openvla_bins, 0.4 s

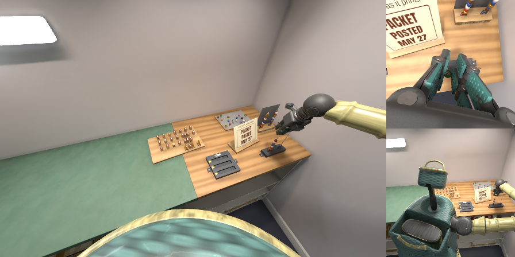R 471 5 692, 2 39 92, 100 4 -5, 15. Base. Camera 669, 0 -73 -68

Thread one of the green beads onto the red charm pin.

127 139 134 128 128 128 28 128 128 128
